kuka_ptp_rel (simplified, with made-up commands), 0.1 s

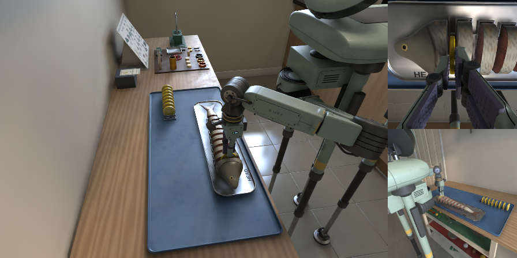R joints -98 103 68 132 65 97 -38, 511 155 89, 0 0 -100, 0 -100 0, 7. Torso joints 563. Base. Camera 708 758 700, -9 -77 -63, -99 14 -2

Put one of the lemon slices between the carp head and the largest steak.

PTP_REL {A1 0.01, A2 -0.15, A3 0.33, A4 0.12, A5 0.32, A6 -0.17, A7 -0.01}
GRIP(7.9)
